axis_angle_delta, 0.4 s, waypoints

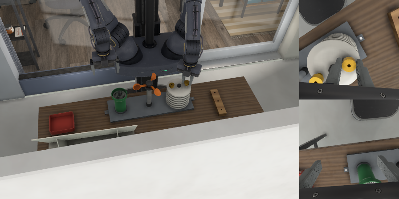R 310 -282 172, 0 0 -100, 0 100 0, 110. L 415 120 139, 1 0 -100, 55 84 0, 27. Base. Camera 1418 -252 1262, -63 11 -77, 16 99 1

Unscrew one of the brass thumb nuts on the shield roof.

right position: 0.0 0.0 -0.1
left position: 0.0 0.0 -0.1; rotation: -0.01 0.01 1.00 20.0; gripper: 4.2
base: 0.0 0.0 0.0
